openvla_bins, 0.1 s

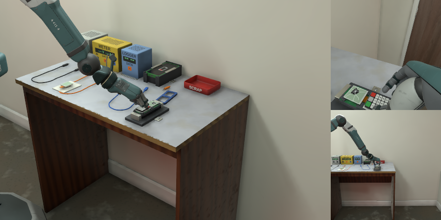R -90 -22 1483, 34 53 77, 78 29 -55, 18, tips 15 24 125, 15 70 125, 6 44 74. Base. Camera 1538, 0 -88 -47

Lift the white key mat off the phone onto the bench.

129 130 129 128 128 128 48 128 128 128 128 128 128 128 128 128 128 128 128
